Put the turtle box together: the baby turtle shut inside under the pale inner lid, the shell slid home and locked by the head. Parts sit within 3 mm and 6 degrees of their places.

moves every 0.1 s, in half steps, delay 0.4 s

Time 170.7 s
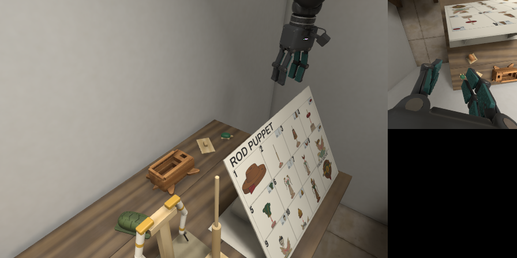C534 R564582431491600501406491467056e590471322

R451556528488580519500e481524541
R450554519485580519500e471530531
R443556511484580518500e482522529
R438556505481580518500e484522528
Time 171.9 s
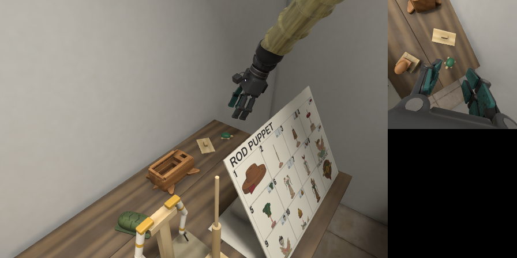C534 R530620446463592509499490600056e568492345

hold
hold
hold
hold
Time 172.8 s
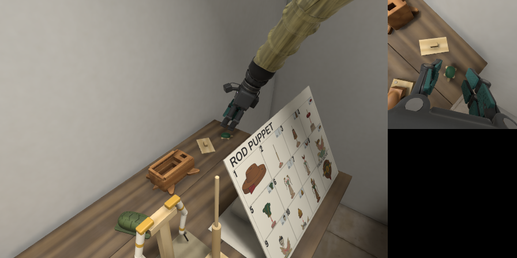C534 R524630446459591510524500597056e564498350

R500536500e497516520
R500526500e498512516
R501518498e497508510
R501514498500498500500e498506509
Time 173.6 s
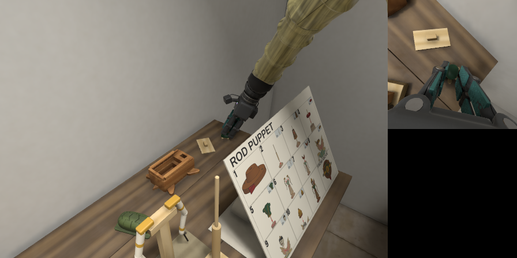C534 R525641446459591510523500597026e562503356

hold
hold
R500498500
hold
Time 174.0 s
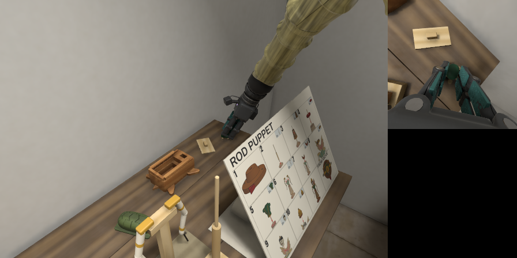C534 R525642446459591509522500598026e562503357

hold
R500486500
R500468497
R498442496
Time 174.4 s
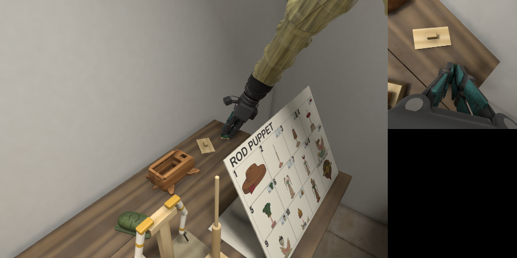C534 R525642446459591509522500598009e562503357

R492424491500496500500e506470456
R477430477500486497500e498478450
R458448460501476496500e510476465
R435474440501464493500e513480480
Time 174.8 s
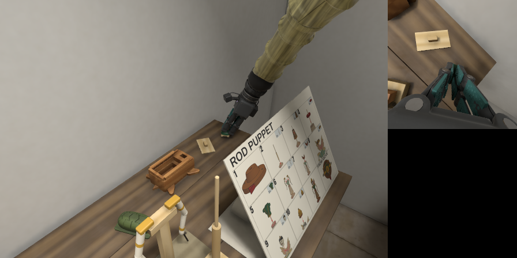C534 R524637446459591509522500598009e563502355

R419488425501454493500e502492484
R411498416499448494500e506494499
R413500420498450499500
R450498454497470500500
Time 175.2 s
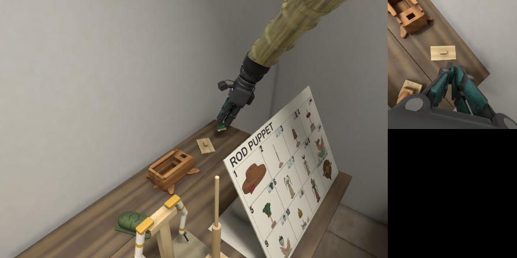C534 R517624439460592505509499600009e564496346

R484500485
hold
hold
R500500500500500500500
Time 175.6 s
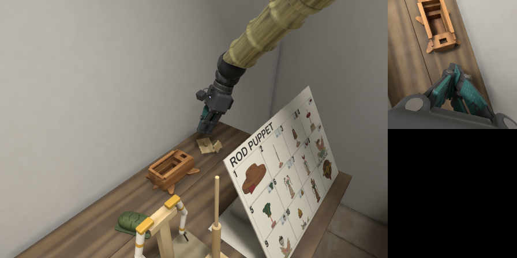C534 R500623422464593490473500596000e565494344

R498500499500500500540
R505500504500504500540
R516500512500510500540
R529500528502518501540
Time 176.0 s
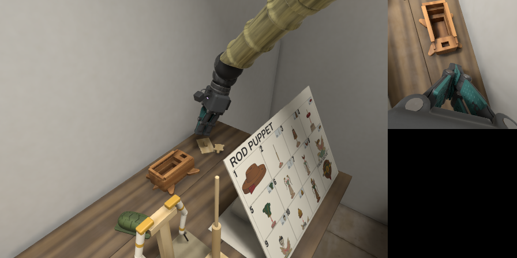C534 R499623422465593489472500596000e565495344

R542502540502528501540
R554502552500536503535
R561504558501542506500e517490518
R560504557501540506500e517492518
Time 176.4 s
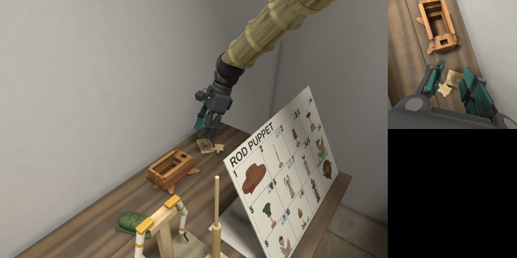C534 R501624424464593491477500597047e565495344

R553504549501536506500e517494518
R539502535499526504500
R526500522500516503500
R510500510502508501500
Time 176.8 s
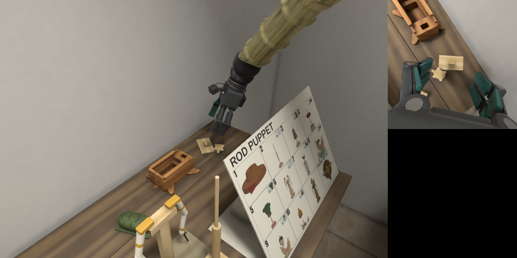C534 R513624435460592502505500600090e568493348

R503500502
hold
hold
R498500496497492500500
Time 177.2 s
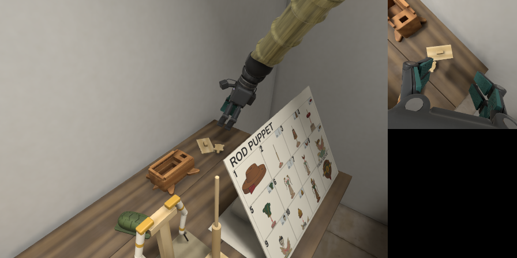C534 R521625443459591509522500597090e572491351

R496502492494482498500
R494504488490470497500
R492504484487460500500
R493506482486456502500
R493504482485456503500e517516553
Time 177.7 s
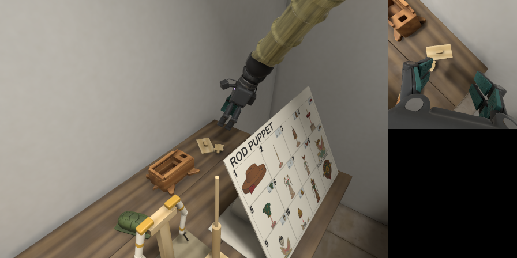C534 R521625442458591508520501598090e572491352

R491504483484456508500e517518556
R491504483484456511500
R493506482485456513500
R493504482485458516500
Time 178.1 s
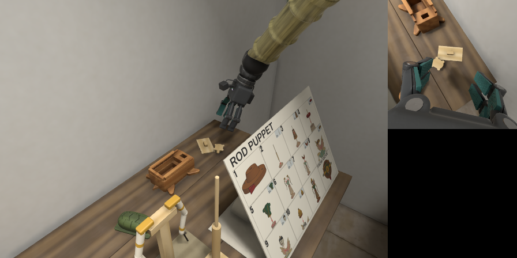C534 R519626439459591489493509599090e575493361

R493502482484460518500
R492504481482460519500
R491504483483462522500
R492504484484464523500
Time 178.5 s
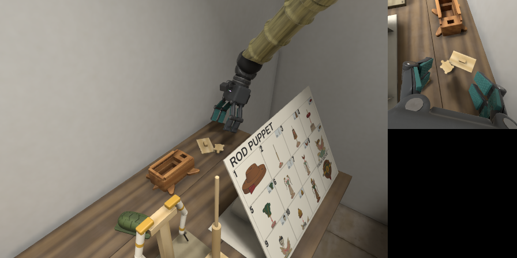C534 R517627435461585465459518589090e580497374

R493502482485464526500e520544556
R492502481482466529500e518548555
R491504483481468531500
R492504484484472531500
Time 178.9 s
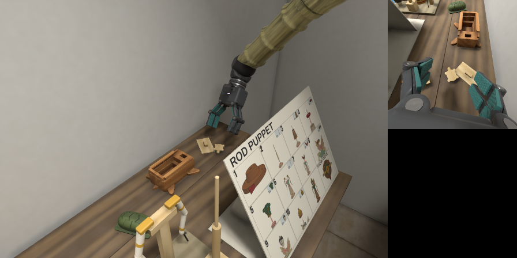C534 R516628431463574443432520570090e585504388

R495502486486480525500
R496500489489486517500
R496500495495494509500
hold
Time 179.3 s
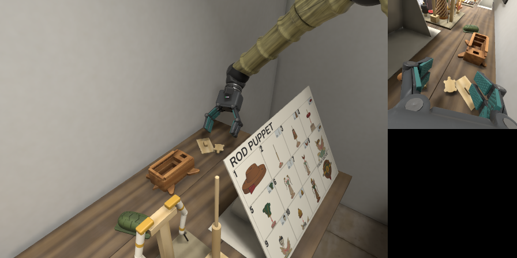C534 R514628428466558426413510547090e590515400

hold
R500498497500500500500
hold
hold
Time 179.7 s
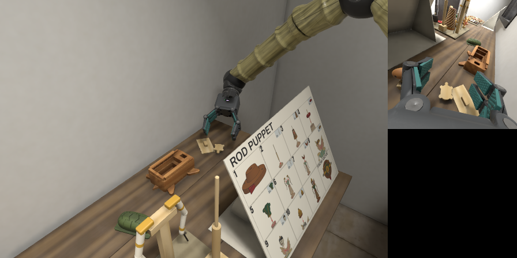C534 R513629426468547418407500537090e592521406

R500498497
hold
hold
hold
R502508501500500500460
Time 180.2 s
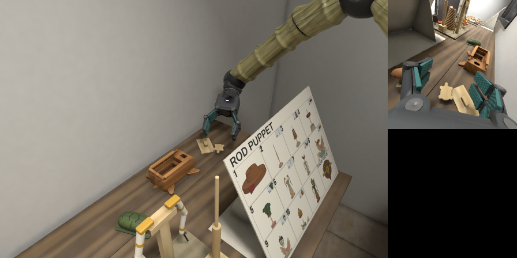C534 R513629426467547418407500537090e592521406

R500520503500498500460
R501532506500498500460
R501538506500500500467
R500536503
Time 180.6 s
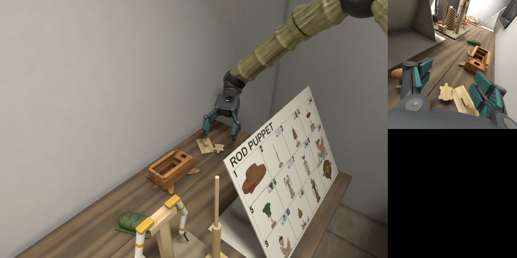C534 R513629425467547418407500537090e592521406

R500528500500500500500
R501520498
R501514498
R500508500
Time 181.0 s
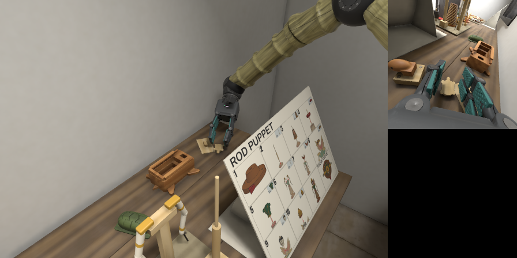C534 R513636427468547418407500536042e591526408

hold
hold
R500498497500500500460
R500498497500500500460
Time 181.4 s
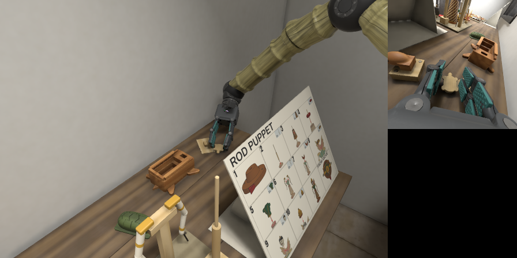C534 R513641427468547418407500536042e590529409

R501498498500500500460
hold
R500500500
hold
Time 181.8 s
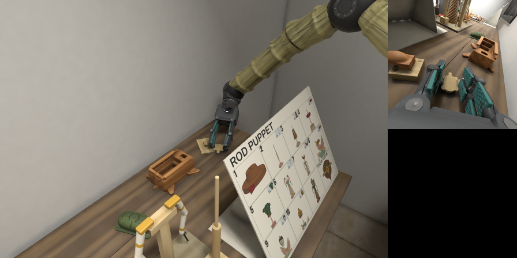C534 R513641426468547418407500536036e590529409

hold
hold
Re506500505
Re528504519
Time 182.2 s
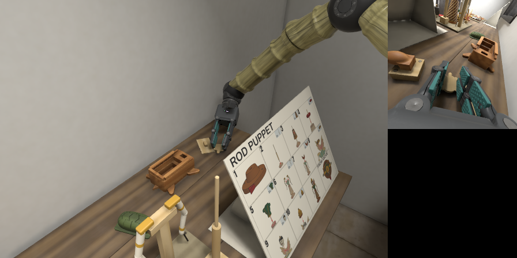C534 R513641427468547418407500536029e590529410

Re549512535
Re558516540
Re556520538
Re553524536
Re551526535
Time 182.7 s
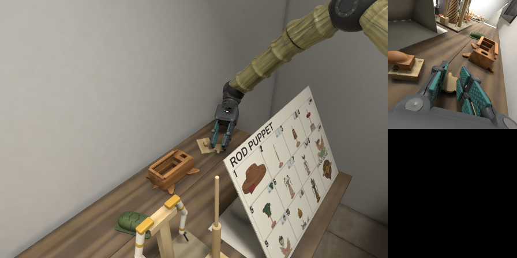C534 R513641426468547418407500536029e592530411

Re550528534
Re548532532
Re548534530
Re546536528
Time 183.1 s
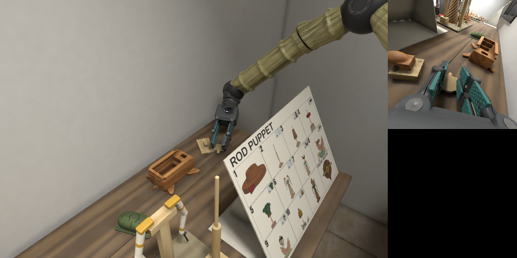C534 R513641426468547418407500536029e604534420

Re545538527
R500500497e542538525
Re538540522
Re537542521
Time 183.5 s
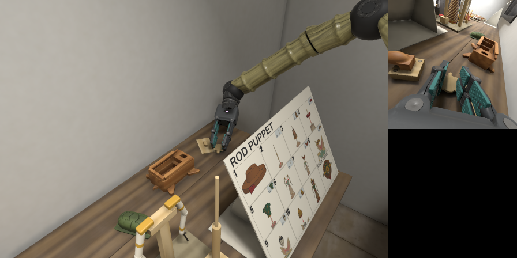C534 R513641427469547418407500536029e615540426

Re535544520
Re534544519
Re531544516
R500498500e527542514
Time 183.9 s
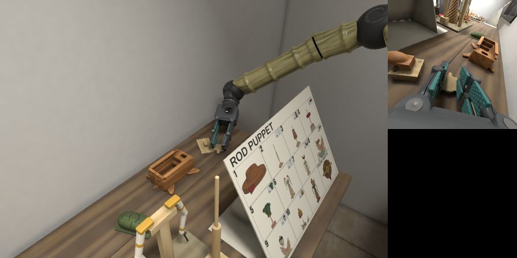C534 R513641426468547418407500536029e624548432

R498488499e522522507
R498474499e512498501
R499466494504500498500e508476496
R499466492511500493500e505466494
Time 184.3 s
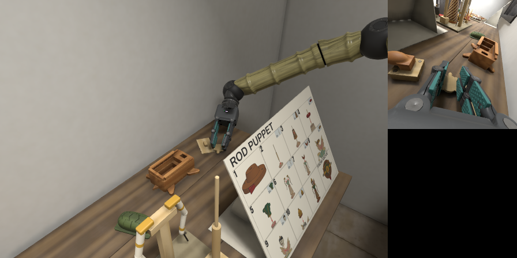C534 R513641426468547418407500536029e631558435

R499478489519500489500e500456490
R498494486525500484500
R498500483528502481500
R498500483529502482500
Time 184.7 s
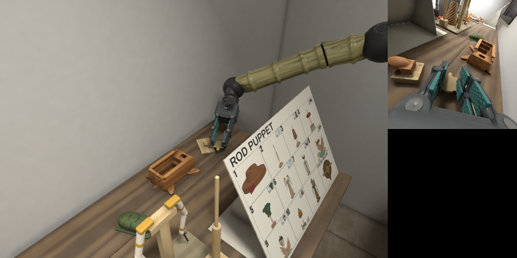C534 R513636426468548418407500536029e634558436

R498502483529502482500
R498502483529502482500
R498502483529502482500
R499500484529502482500
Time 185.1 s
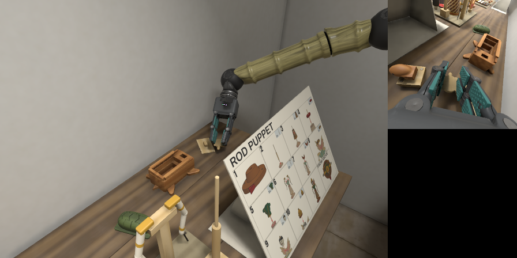C534 R513634423474564428407505537029e633547433

R499500484529502482500e459440461
R498500483529502482500
R498500483528502484500
R498500483528504484500
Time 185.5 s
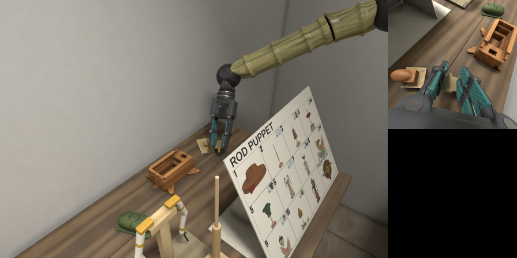C534 R513635420483581444409509540029e627533427

R498500483529504482500
R498502483531502483500
R498502486531502483500e439450432
R499500484529504485500
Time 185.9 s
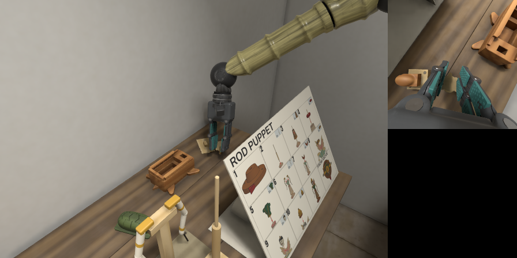C534 R512635417494593463411511544029e617520417

R498500483529504485500
R498500483529502485500
R498498483529502485500
R499498484529504485500e432474412
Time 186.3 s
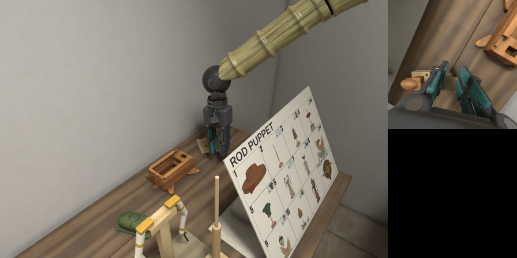C534 R512636413505599484414512549029e604507403

R499500484529504485500e433480410
R498500483531502486500e431488406
R497500485531502486500
R498500483531504486500
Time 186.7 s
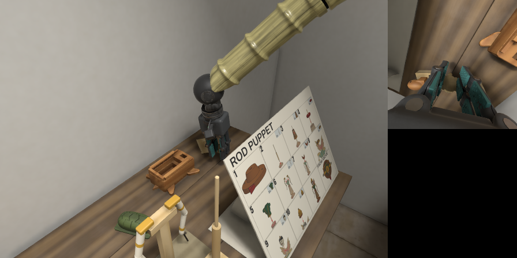C534 R512636410516599506416511553029e590498385

R498500483531504486500
R498500483531502486500e444514422
R499504484527502488500e454518439
R500510490523502490500
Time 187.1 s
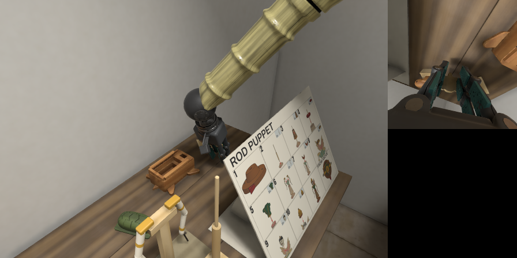C534 R511636407527592528418507557029e575495364

R499516492
R498520493505500496500
R502522501
R502520501500500500531
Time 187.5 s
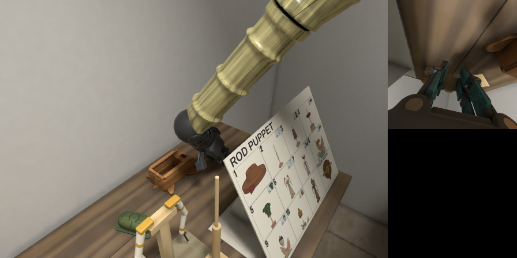C534 R511636403536581546420501560029e562498346

R498510499
hold
R500500500
R500498500
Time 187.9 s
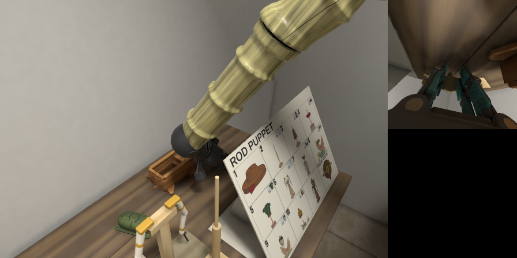C534 R511641402540576551421500561029e557502341

R500488500
R500476500e515484504
R501460498499500502500e525474507
R502452501496500505510
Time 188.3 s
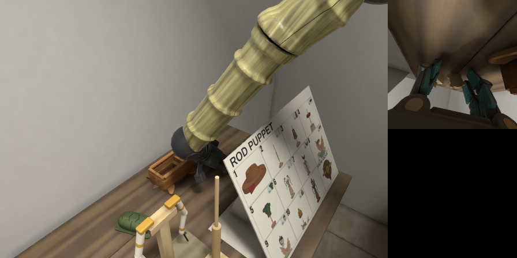C534 R511642402539576551420500561060e556503341

R502462501488500509500
R502480501482500514500
R502494504477500517500
R502496504475500519500e561480578
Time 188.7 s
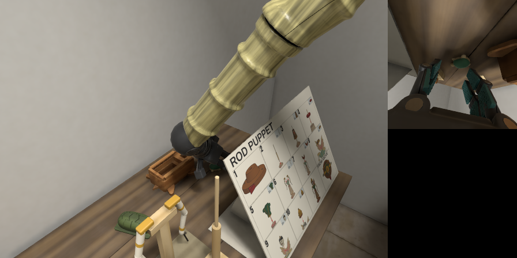C534 R511637402539577551420500560060e559500341

R502496501475500519500
R503496502475500519500
R503496502475500519500
R503496502475500519500
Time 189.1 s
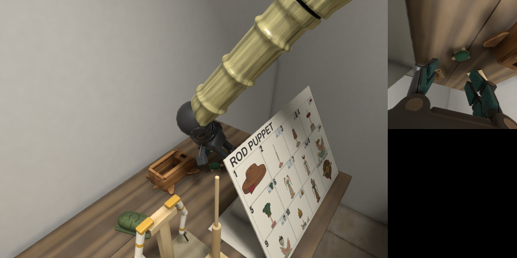C534 R511632403531586541420500560070e569493350

R503498502472500519500e573508589
R502498501472500519500
R503498502475500519500
R502496501475500519500e573526582
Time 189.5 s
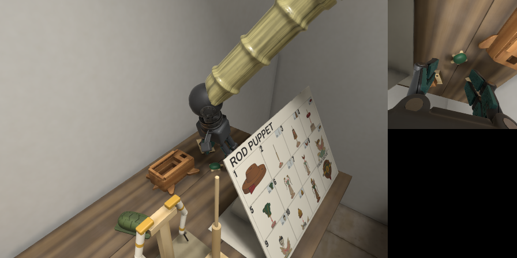C534 R512631403518595524420499560070e583490366

R502494501475500519500
R502496504475500519500
R502496504475500519500
R502496501474500518500
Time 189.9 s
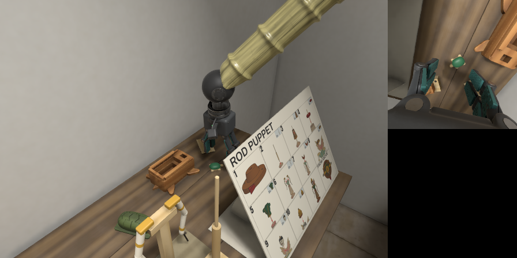C534 R512630404503600505420500560070e598492384

R502496501474500518500e572558576
R502496501475500519500
R502496501481500515500
R500496500486500512500
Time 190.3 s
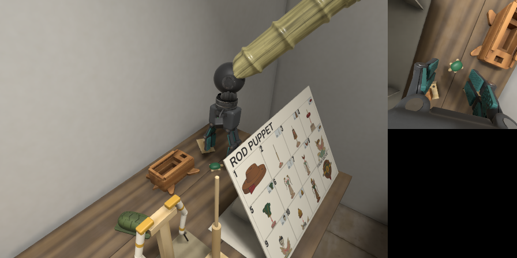C534 R512629404489599487420499561070e614499400

R500498500492500507500
hold
hold
hold
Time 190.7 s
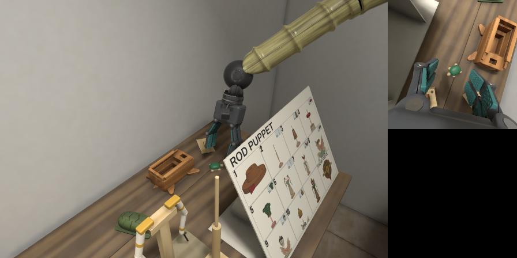C534 R513628405477592470421500561070e628511414

R500500497501512498486
R497502498502526497500
R494502498502546497500
R492502497502562497500e471432440
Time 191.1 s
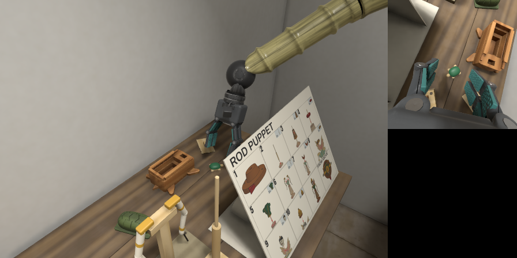C534 R513628405474591467421500561070e631513417

R494502495502570501500e462424425
R494504498500568503500e453426418
R496502499500552503500
R497502500500534503500
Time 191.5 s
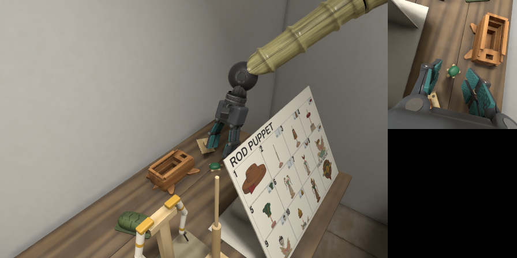C534 R512629405470591473434500575056e628507411

R500502500500516503500
hold
R500498500500500500500
hold
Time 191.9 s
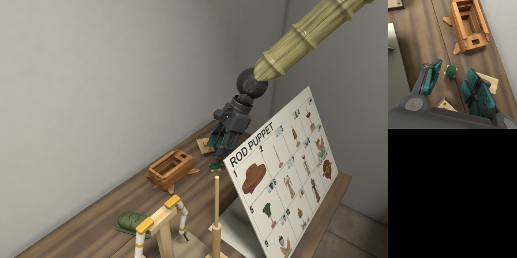C534 R511629404460591490476500597056e619492396

hold
hold
R500510497500500500470
R500522497
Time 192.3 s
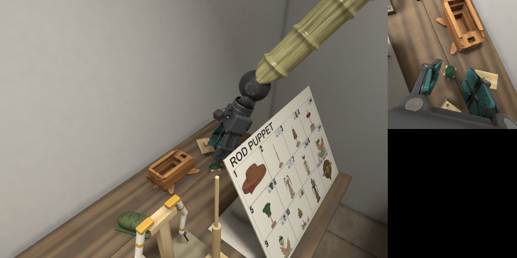C534 R511630404458591493484500599056e617490393

R500536497
R500544497
R501538498
R500526500
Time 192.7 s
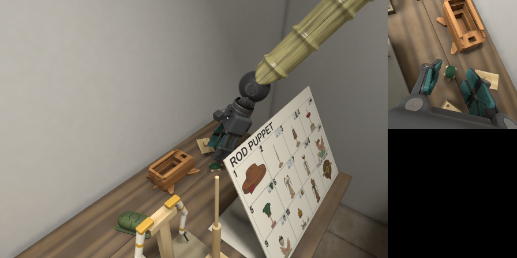C534 R511631404458591493484500599050e617491393

R500518500
R500514500
R500508500
hold
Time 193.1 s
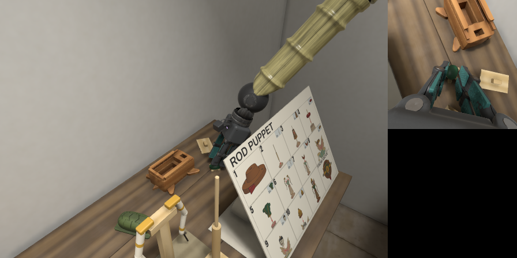C534 R511639404458591493484500599026e612494395

hold
R500500497500500500474
hold
hold
